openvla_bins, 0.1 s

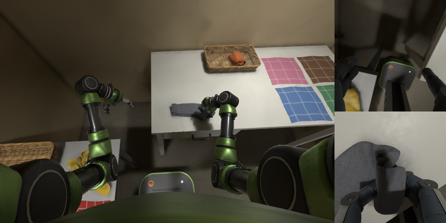R 239 15 936, 1 47 88, 83 49 -26, 6, tips 0 -11 144, 12 11 146, -12 11 146. L -263 -15 818, 0 47 88, 97 -20 10, 116, tips 0 67 145, 12 -66 147, -12 -66 147. Base. Head -3 62. Camera 1663, 0 -47 -88

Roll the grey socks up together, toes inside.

127 126 127 123 133 119 0 128 128 128 128 128 128 128 128 128 128 128 128 128 128 128 234 128 128 128 128 128 128 128 128 128 128 128 128 128 128
